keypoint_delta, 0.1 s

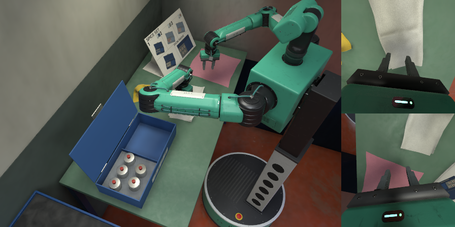R 226 1143 1271, 1 100 0, -99 1 -10, 43. L 61 1199 1065, 0 100 0, 76 0 -65, 41. Base. Camera 2135, -1 78 62, 100 1 0

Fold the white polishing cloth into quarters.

R499503485499500508501500492 L495494495506500508495500492 B500500500
